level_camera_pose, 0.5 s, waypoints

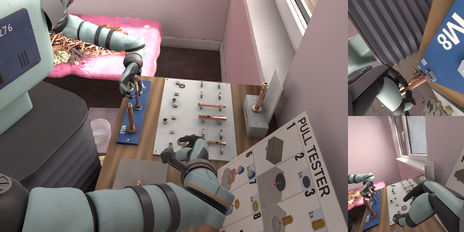R 25 492 377, -59 57 57, 70 0 71, 21, tips 13 16 104, 13 62 106, 5 37 62. L -92 604 655, 58 30 -75, 78 5 62, 1, tips 15 -28 90, 16 -45 92, 6 -38 53. Base. Camera 668, 3 72 69, 100 -4 0
R506623344441557557570500571021t500500500i500500500m500500500 L477651414558530425578505562001t500500500i500500500m500500500 B500500500

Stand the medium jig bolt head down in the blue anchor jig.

Rt500501500 L477652414555532423580507560000t501495497i501506497
